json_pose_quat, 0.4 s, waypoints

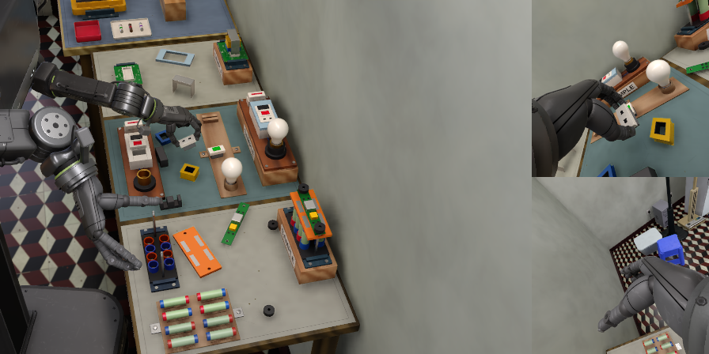R 424 -429 529, 92 0 -39, -19 -88 -44, 81, tips 13 -10 103, 18 89 104, 3 90 105, -11 90 102, -24 88 86. L 417 244 103, 26 3 -96, -89 -38 -25, 38, tips 13 -12 105, 20 -63 105, 5 -63 106, -8 -34 48, -18 -34 44. Base. Camera 565 -1099 1339, 3 70 -71, 100 2 6
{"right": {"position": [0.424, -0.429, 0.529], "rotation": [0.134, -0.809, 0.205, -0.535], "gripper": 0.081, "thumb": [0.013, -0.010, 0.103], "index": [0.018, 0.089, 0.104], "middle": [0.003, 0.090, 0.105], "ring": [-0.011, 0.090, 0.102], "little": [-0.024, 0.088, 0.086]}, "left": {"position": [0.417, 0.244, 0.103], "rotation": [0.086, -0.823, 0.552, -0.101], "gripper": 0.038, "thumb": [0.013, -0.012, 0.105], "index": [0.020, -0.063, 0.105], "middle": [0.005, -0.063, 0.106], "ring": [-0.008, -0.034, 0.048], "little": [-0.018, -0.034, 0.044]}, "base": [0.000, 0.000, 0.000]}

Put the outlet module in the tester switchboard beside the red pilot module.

{"right": {"position": [0.425, -0.430, 0.529]}, "left": {"position": [0.313, 0.247, 0.099], "rotation": [0.031, -0.804, 0.593, -0.029], "gripper": 0.023, "thumb": [0.015, -0.041, 0.098], "index": [0.019, -0.049, 0.102], "middle": [0.005, -0.048, 0.100], "ring": [-0.008, -0.035, 0.048]}, "base": [0.000, 0.000, -0.001]}
